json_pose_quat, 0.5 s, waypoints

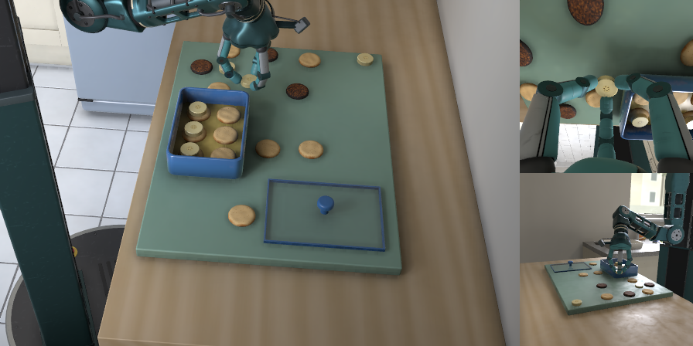R 320 -88 981, 0 1 -100, -76 -65 -1, 26, tips 0 -22 152, 19 11 152, -18 10 153. Base. Camera -48 -1098 1829, 26 65 -72, 94 -33 4
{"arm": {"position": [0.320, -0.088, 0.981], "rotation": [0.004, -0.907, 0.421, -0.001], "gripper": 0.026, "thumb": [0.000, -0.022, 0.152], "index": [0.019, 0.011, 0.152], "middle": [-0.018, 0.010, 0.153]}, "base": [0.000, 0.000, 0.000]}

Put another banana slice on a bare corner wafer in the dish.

{"arm": {"position": [0.278, -0.127, 1.015], "rotation": [0.046, -0.856, 0.513, -0.026], "gripper": 0.011, "thumb": [0.000, -0.020, 0.151], "index": [0.014, 0.008, 0.150], "middle": [-0.014, 0.008, 0.151]}}
